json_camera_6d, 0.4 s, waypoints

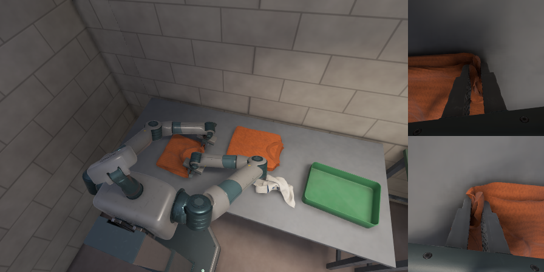R -90 250 1461, -18 46 87, -89 -45 5, 16. L -1 78 1572, -13 48 86, 90 42 -9, 16. Base. Camera 1342, -10 -57 -81
{"right": {"position": [-0.090, 0.250, 1.461], "rotation": [-0.409, 0.770, -0.489, -0.894, -0.446, 0.046], "gripper": 0.016}, "left": {"position": [-0.001, 0.078, 1.572], "rotation": [0.407, -0.769, 0.493, 0.904, 0.417, -0.094], "gripper": 0.016}, "base": [0.000, 0.000, 0.000]}

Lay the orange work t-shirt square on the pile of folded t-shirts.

{"right": {"position": [-0.096, 0.250, 1.464], "rotation": [-0.410, 0.769, -0.491, -0.892, -0.450, 0.039], "gripper": 0.007}, "left": {"position": [-0.007, 0.077, 1.575], "rotation": [0.407, -0.769, 0.493, 0.903, 0.419, -0.092], "gripper": 0.008}, "base": [0.000, 0.000, 0.000]}
